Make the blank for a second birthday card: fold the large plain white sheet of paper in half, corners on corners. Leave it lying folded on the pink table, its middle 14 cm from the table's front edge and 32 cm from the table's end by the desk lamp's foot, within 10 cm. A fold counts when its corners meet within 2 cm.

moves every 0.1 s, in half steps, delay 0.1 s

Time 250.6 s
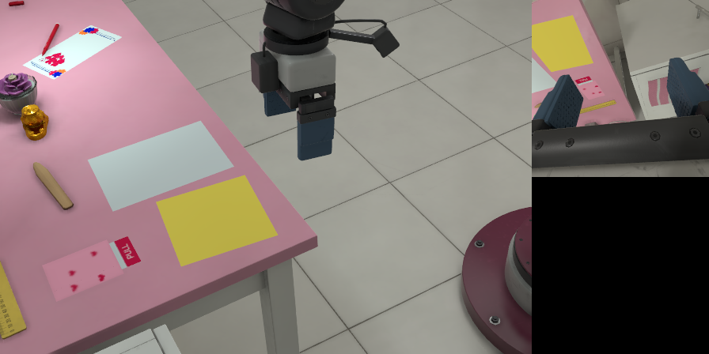C541 R498633421495599489535492407094e606506513

hold
R488500516500506500500
R468502542498516501500
R451506567496524502500
R440510583493530505500
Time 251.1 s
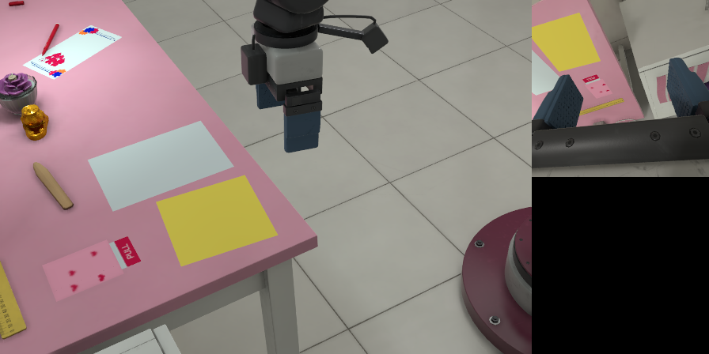C541 R494633427494599489528491404094e605506515

R436514589493532510500
R434518590492534512500
R436524589491534515500
R436528589489534516500
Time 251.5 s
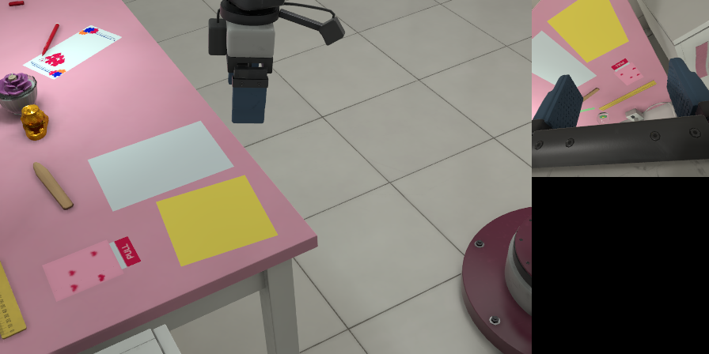C541 R481636445484598486506487401094e602505522

R438532588491534515500
R438536588492534512500
R440540587492534508500
R442544587493536503500
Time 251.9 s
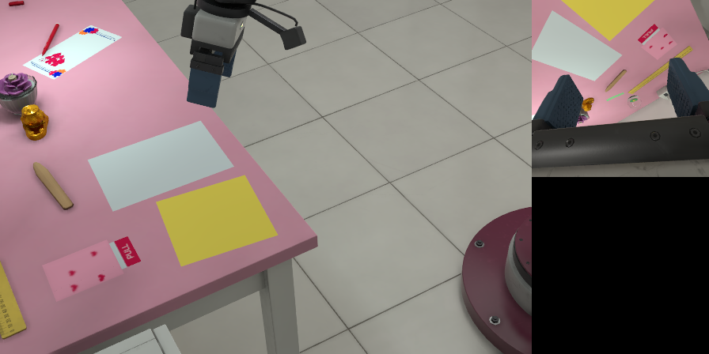C541 R468643464472595485483480404094e598506528

R442546582492536501500
R443548579493538499500
R447552573492538497500
R452554569493536494500
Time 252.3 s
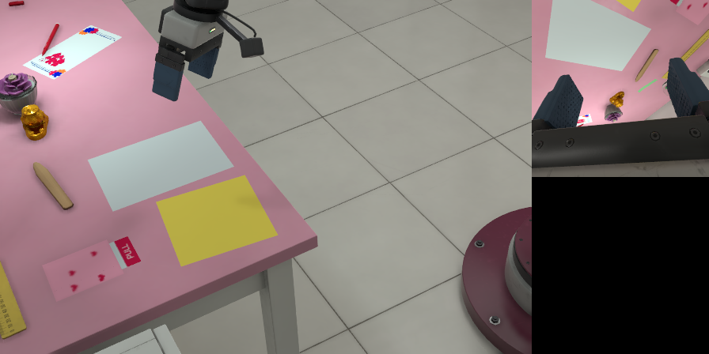C541 R456653481468594487458474413094e590510531

R457550560494536492500
R461548550496534486500
R466544541496532482500
R469542533496532480500
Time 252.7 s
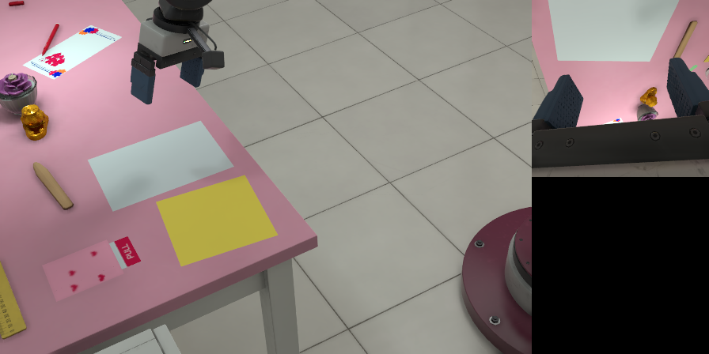C541 R448664493473596491435475428094e579516534

R473540527496532480500
R478540520498532481500
R483534512498530486500
R486528504498528490500
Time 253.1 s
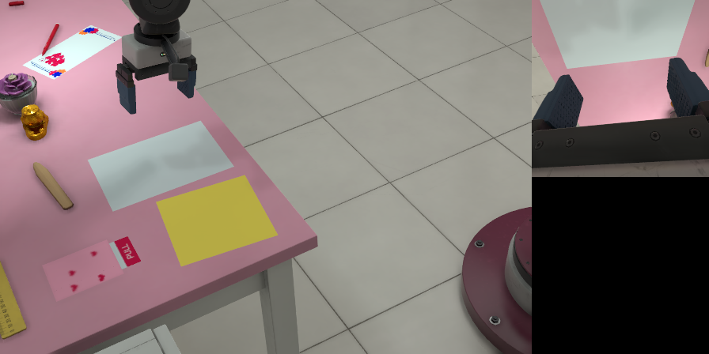C541 R442672498485599493418484446094e568523534

R492518501498520495500
R496508500
hold
R500500500
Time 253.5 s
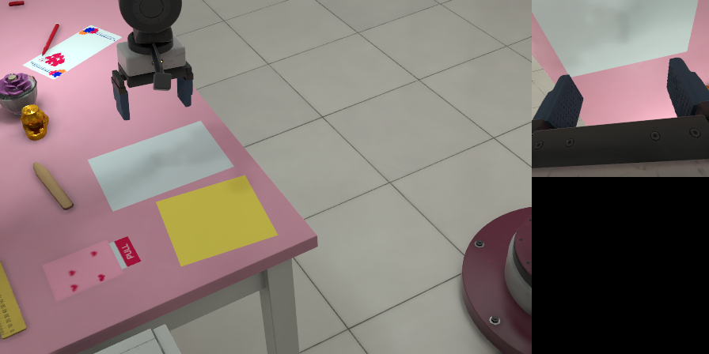C541 R441675498488599493411486456094e564526533

hold
R500504496502500499500
R498526481503500497500
R498548466505502491500
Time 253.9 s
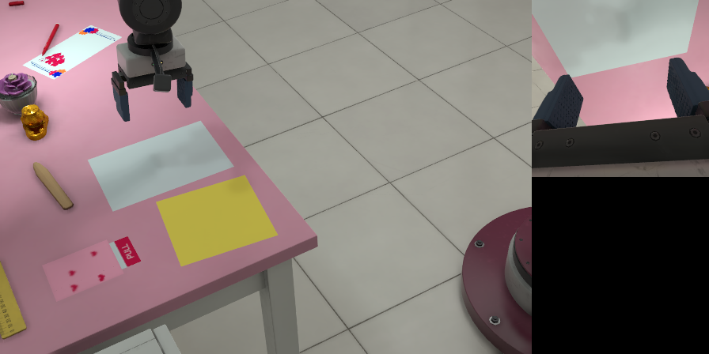C541 R441676498488599494411487456094e563527533

R498562460506502489500
R497562464507502486500
R499562477506502489500
R498554486505502491500
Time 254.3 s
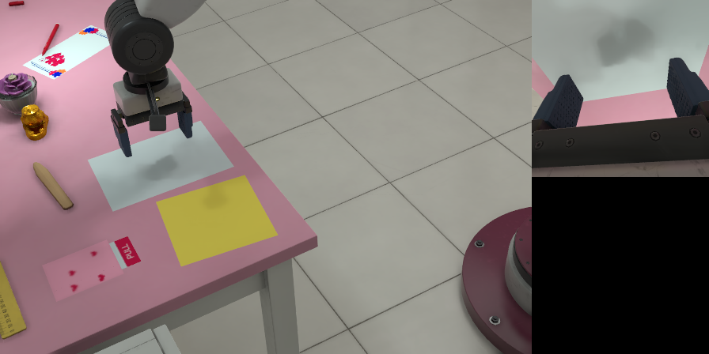C541 R440688490497600499410497456094e556535527

R501540493
R501530497
R500520500
R500518500
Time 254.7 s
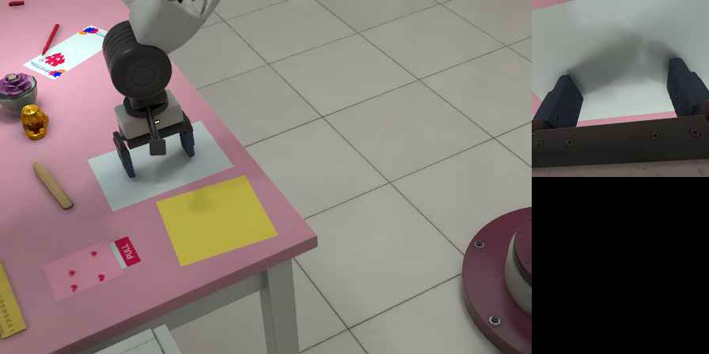C541 R440696489499600500410500457094e551541524

hold
hold
R501510502500500500460
hold
hold
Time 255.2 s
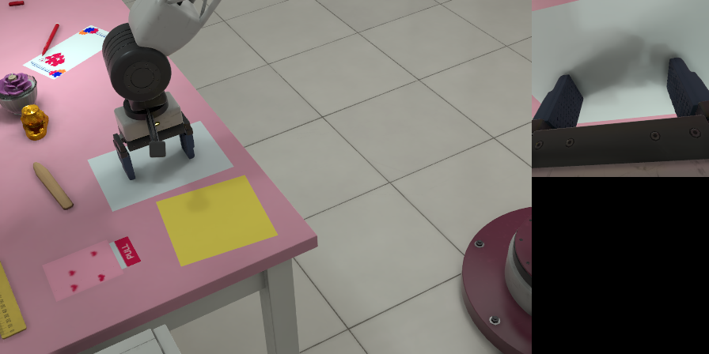C541 R440697489500600500410500457094e550541524

hold
hold
hold
hold
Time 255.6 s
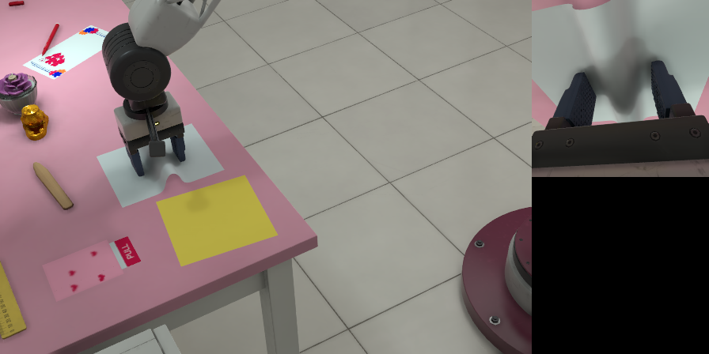C541 R440697489500600500410500457055e550541524

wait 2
R502504499
R502496499500500500490
R502492499500500500490
R500492500500500500490
hold
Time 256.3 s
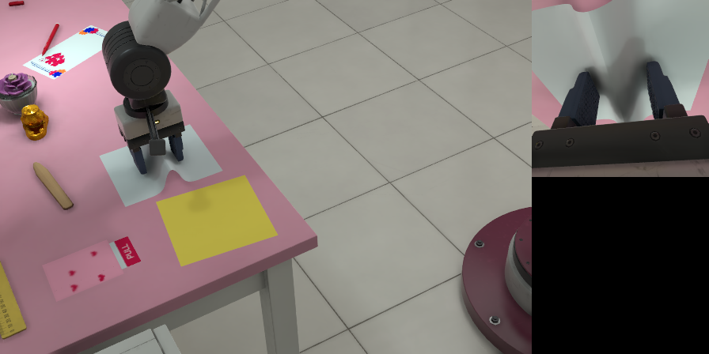C541 R440696489500600500410500457054e550541524

hold
R500500500500500500490
R500500500500500500490
R500500500500500500497
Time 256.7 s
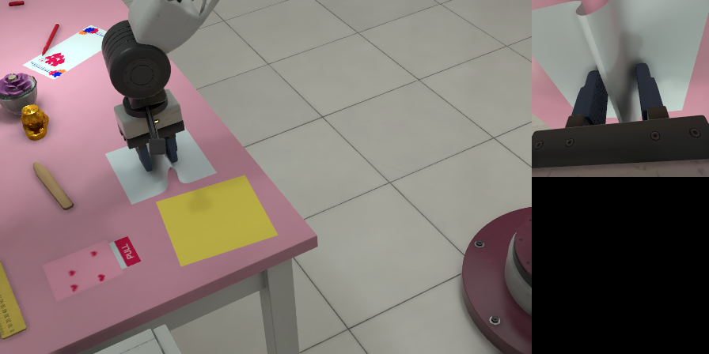C541 R440696489500600500410500457034e550541524

hold
hold
R500500500500500500495
R500496500
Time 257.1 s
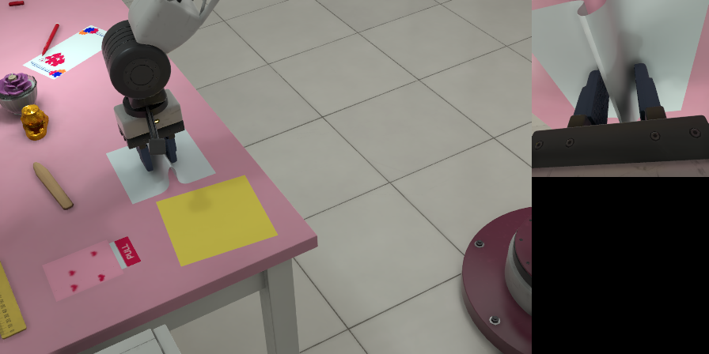C541 R440696489500600500410500457026e550541524

R500490500500500500491
R500482500
R500480500500500500491
R500476500
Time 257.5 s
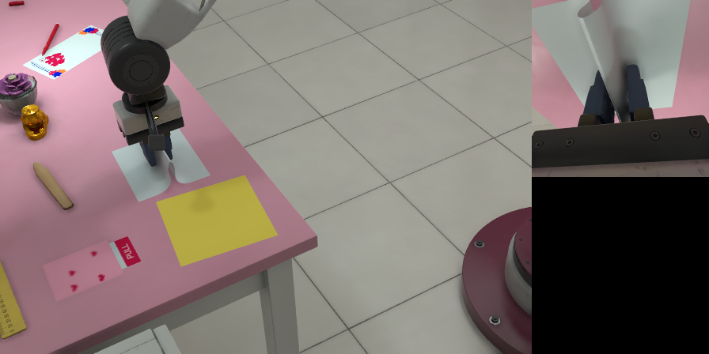C541 R440693489500600500410500457011e551540525

R500474500500500500495
R498468501
R499464503
R496462506497496508500
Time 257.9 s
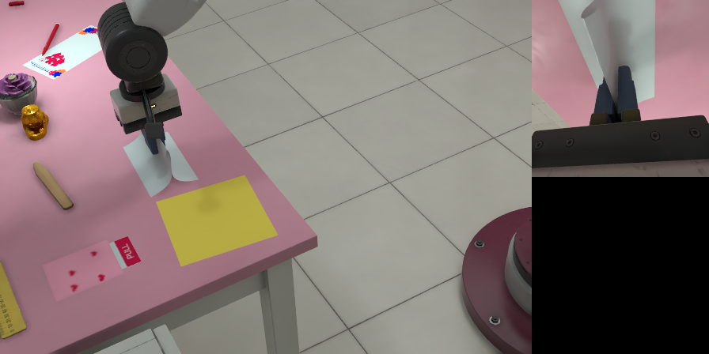C541 R440687489500600500410500457002e554537525

R491462510490494522500
R485466515485492531500
R483474521483492531500
R481486526481494532500
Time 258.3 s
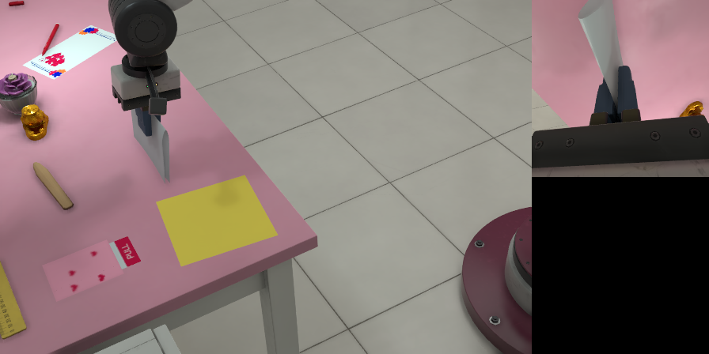C541 R438680492485599492413483453002e560531529

R480492529482498530500
R481496521488500523500
R490500511494500511500
R499500503
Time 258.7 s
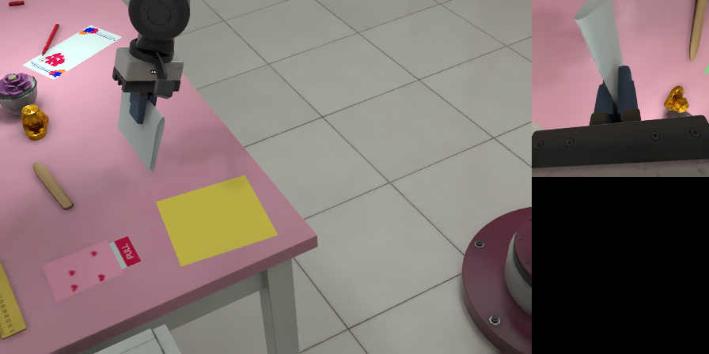C541 R434678496467593482419463455002e563528535

hold
hold
hold
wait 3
R511516506499500503500
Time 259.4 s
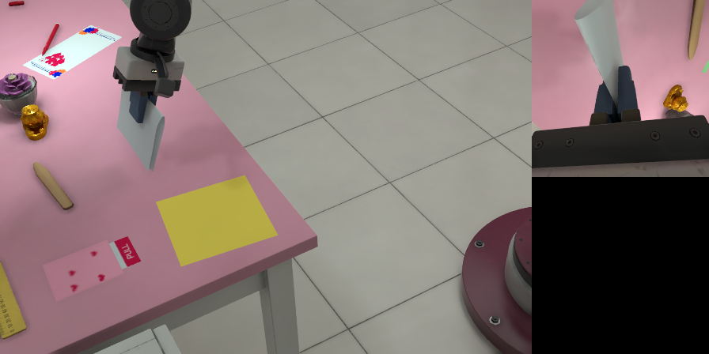C541 R434678497467593482419462455002e564528535

R523532512496500506500
R529542516497500508500
R526542515498500505500
R523544512499500503500
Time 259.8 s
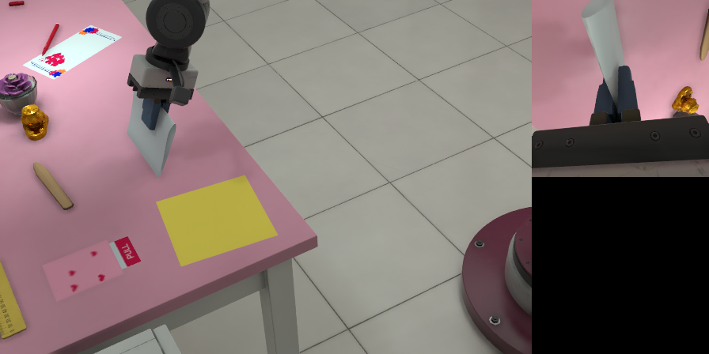C541 R438685499463591480421458455002e564529536

R517542510498500501540
R509526505500500500540
R503510501500500500540
R500502500500500500540
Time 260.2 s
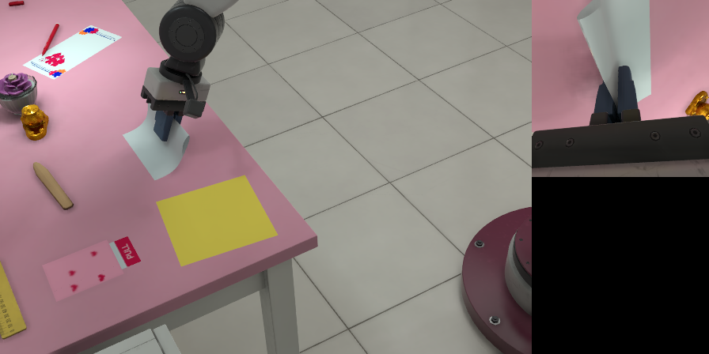C541 R441691500463591480421458456005e563531536

R500500500500500500537
hold
hold
hold
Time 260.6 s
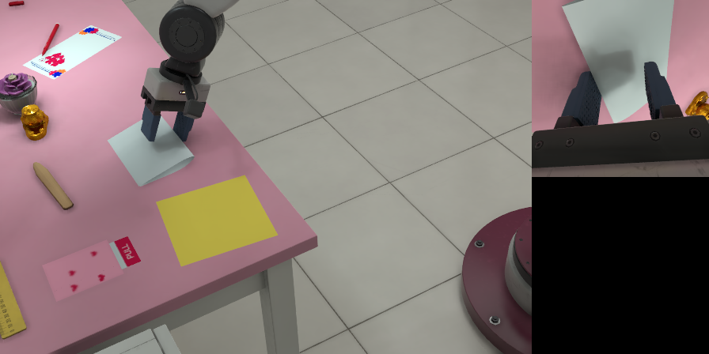C541 R441692500463591480421458456050e563531536

R501500502500500500524
R506496504e498490501
R509490505503500497531
R509484505504500494500
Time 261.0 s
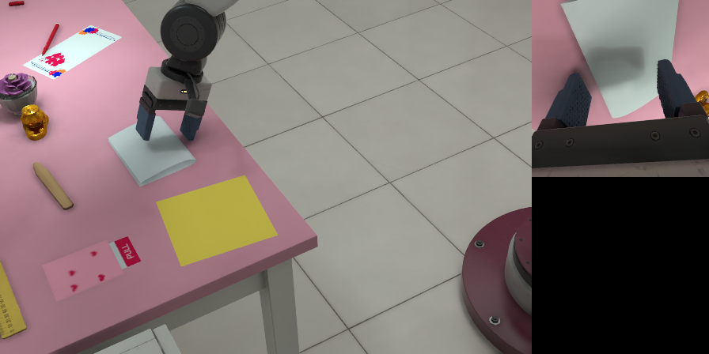C541 R442691501463591480421458456080e563531536

R509480505503502492500
R503480503500512489500
R497480499495524489500
R494482496491532489500
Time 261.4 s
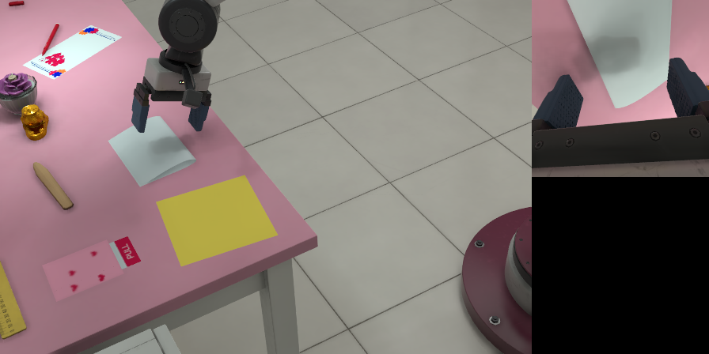C541 R443687502468593483416464460094e564527536

R494482496492532491500
R497490497495522493500
hold
hold
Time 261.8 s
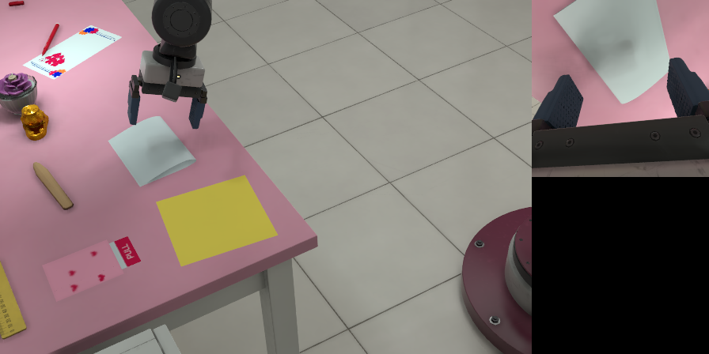C541 R442684501470594484408467478094e564526536

hold
hold
hold
R499500503
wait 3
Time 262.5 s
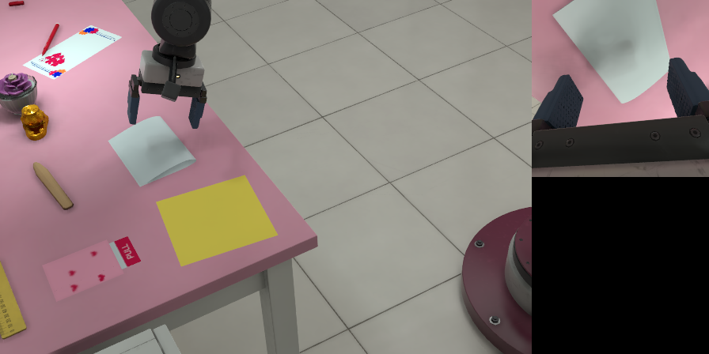C541 R442684501470594484408467478094e564526536

R500500500489536494500
R500500500477574488500
R500500500471590484500
R500500500469592485500
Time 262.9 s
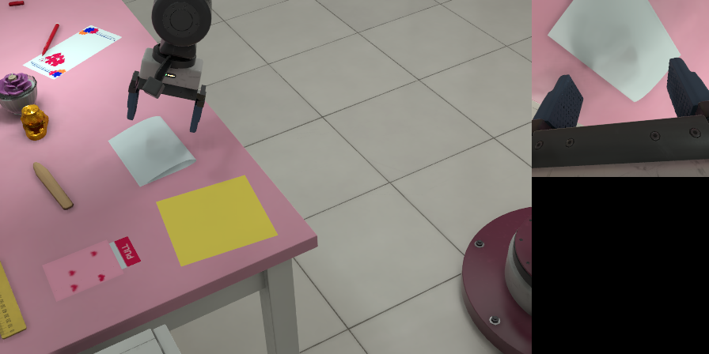C541 R442684501470594484405472513094e564526536

R500500500469592485500
R499502498471588484500
R498510496479566487500
R498520496485542491500
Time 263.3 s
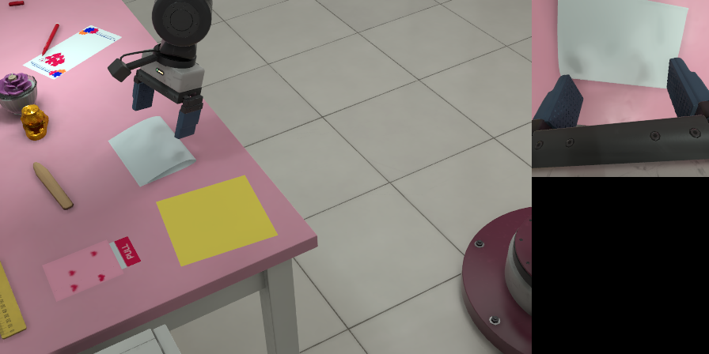C541 R442684501470594483431490572094e564526536

R500528496490530493500
R500528496491526495500
R498528496495518498500
R499530498497510499500
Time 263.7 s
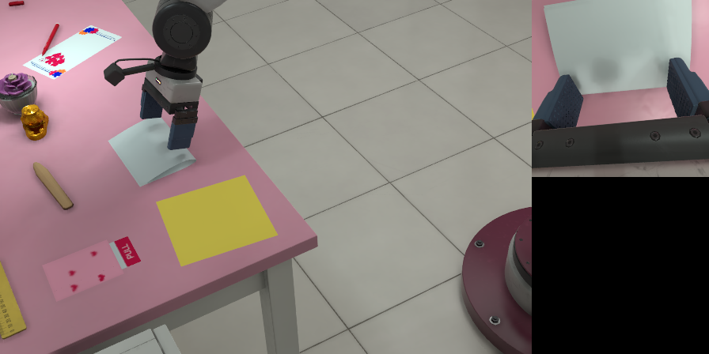C541 R442690500470594483448499585094e561528535

R499528498499504498500
R500522500
R500512500
R500508500
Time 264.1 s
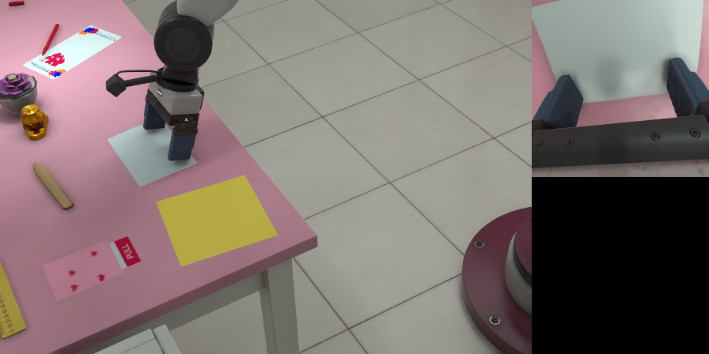C541 R442695500470594484451500587094e558531534

hold
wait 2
R503482501
R510456502
R527430506
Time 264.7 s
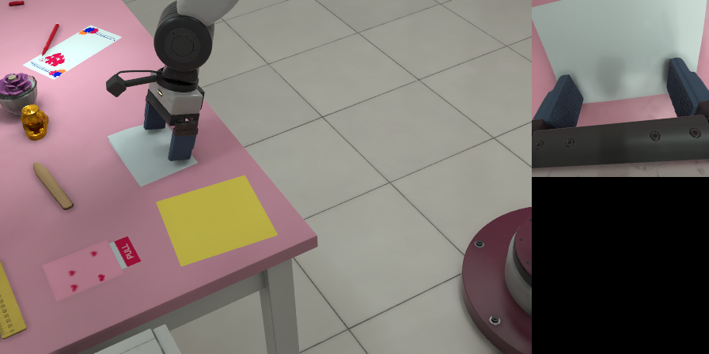C541 R442694500471594483450500587094e558531534

R548424514
R565424520
R575434522
R574450520
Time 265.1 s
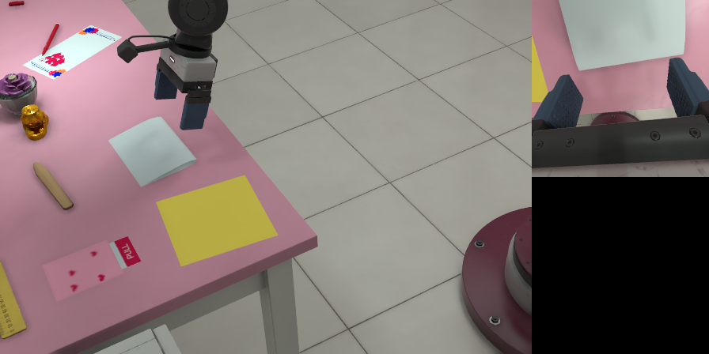C541 R451679503470594483450499587094e571520537

R562464517
R537482510
R512492503
hold
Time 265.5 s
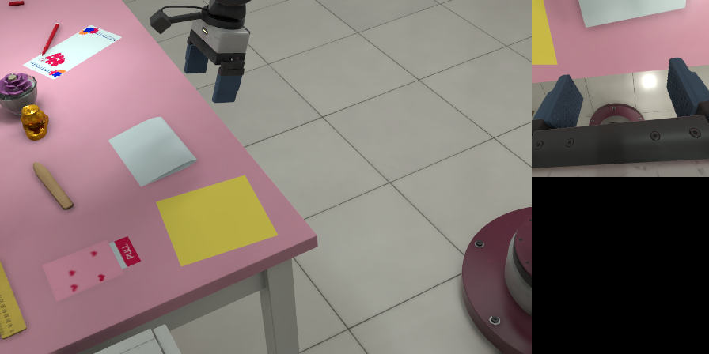C541 R464671506470594483450499587094e584511541

hold
hold
hold
hold
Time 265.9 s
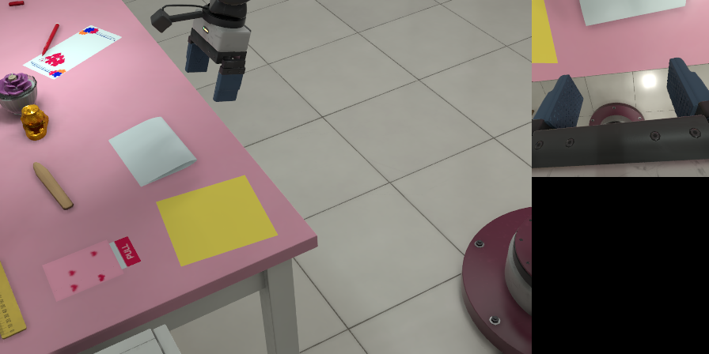C541 R464671506470594484450500587094e584511541

hold
hold
hold
hold
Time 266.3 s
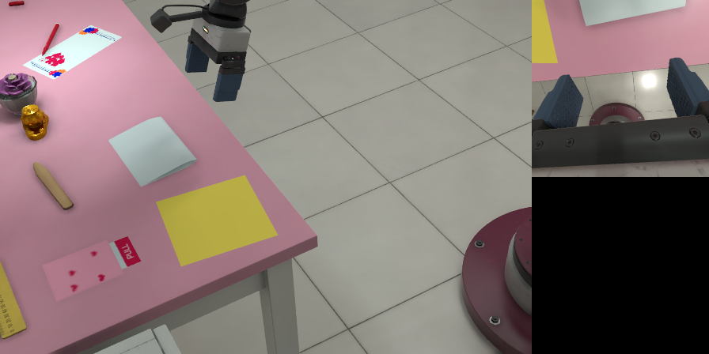C541 R464671506470594484450500587094e584511541

done
